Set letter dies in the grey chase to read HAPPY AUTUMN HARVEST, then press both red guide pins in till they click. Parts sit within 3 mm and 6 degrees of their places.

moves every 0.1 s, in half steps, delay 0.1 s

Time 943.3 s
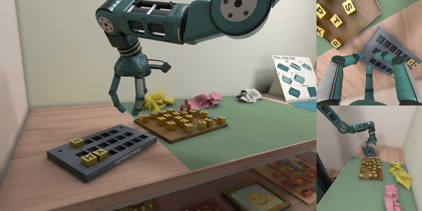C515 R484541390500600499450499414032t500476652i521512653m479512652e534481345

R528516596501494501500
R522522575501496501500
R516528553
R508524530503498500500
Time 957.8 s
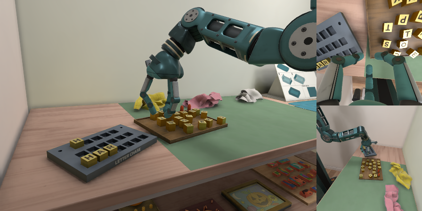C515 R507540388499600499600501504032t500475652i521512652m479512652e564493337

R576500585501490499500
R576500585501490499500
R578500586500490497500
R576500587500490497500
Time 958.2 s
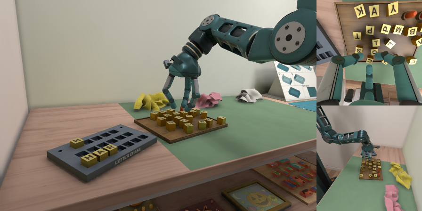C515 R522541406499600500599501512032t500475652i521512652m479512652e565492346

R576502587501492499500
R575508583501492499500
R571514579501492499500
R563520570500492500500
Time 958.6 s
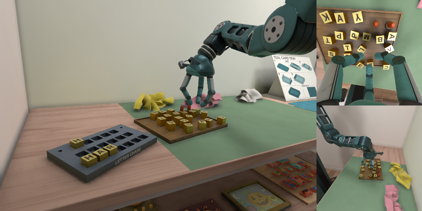C515 R538542423500600500598500518032t500475652i521512652m479512652e568487360

R548526553500494500500
R531526534
R515522516501498499500
R505516506
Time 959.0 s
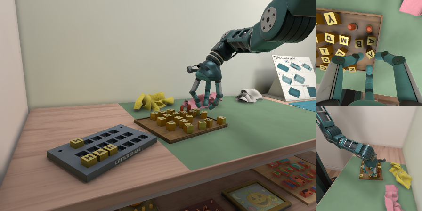C515 R547547433499600500598501522032t500475652i521512652m479512652e571480372

R501510501
hold
hold
hold
R499508501
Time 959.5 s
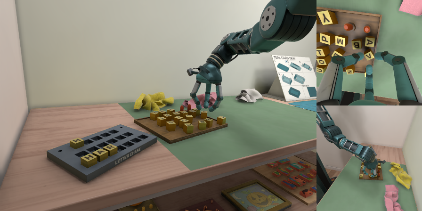C515 R548549434500600500598500522032t500475652i521512652m479512652e571479373

R499514501499502499500
R499518501
R500518500
R500514500
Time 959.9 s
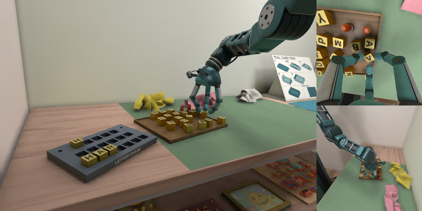C515 R548551434500600499598500521032t500475652i521512652m479512652e571478374

R500510500
hold
hold
R499500501
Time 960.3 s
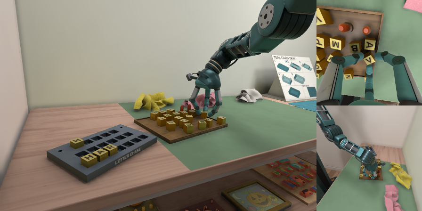C515 R548553434500600500598500521032t500475652i521512652m479512652e571478375

Rt500504500i497498500m504498500
hold
Ri497498500m504498500
Ri496498500m504497500
Rt500499500m500500499
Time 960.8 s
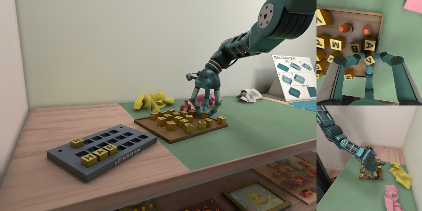C515 R547553434500600500598500521026t500478652i518511652m481511653e571478375

Ri496498500
Rt500501500i499500500m503499499
Rt500505499i496498498m507496498
Rt500507497i494496496m510494496
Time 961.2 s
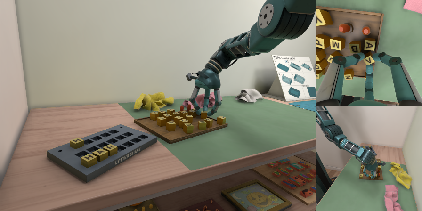C515 R547553434500600500598500521025t500477652i516509652m482511652e571478375

Rm509495496
Rt500507497i494496497
hold
Rm509495496
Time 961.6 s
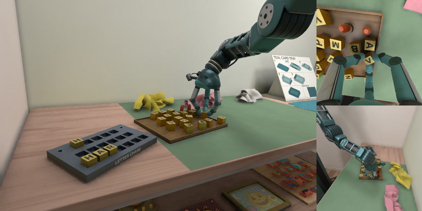C515 R547553434500600500598500521021t500479652i515508651m483510652e571478375

hold
hold
R500482500
R499464499i494496497
R489444488m510495496
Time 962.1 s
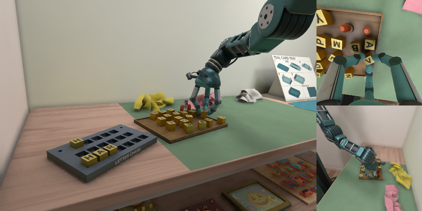C515 R547551434500600500598500521021t500479652i515508651m483510652e571478374

R477434472500502500500
R456442448500506500500t500508497i493495496m511494495
R437460430500510500500t500509497i492495496m512493494
R426478418500510500500i492495496
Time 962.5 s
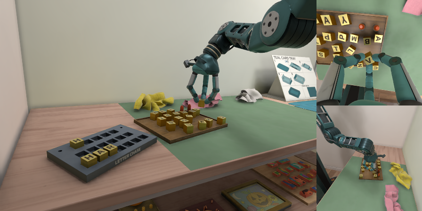C515 R541540427500600500598500519021t500479652i514508651m484509652e569483367

R425486417500510500500
R425494417500510500500
R425498417499510501500
R425500417499510501500
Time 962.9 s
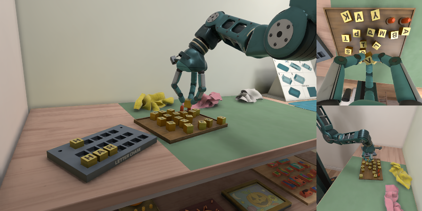C515 R525537410501600500599499511021t500479652i514508651m484509652e566490352

R425500417499510501500
R425500417500510500500
R424500415501510501500
R424500415501510501500
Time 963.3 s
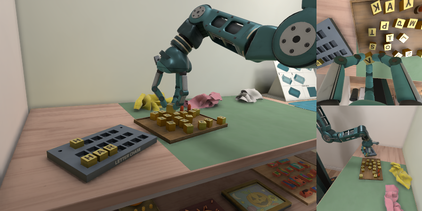C515 R510537392501600500600499504021t500479652i514508651m484509652e564493341

R425500417499510501500
R425502417499512501500t500509496i493495497
R423506418499510501500
R428512420499510501500
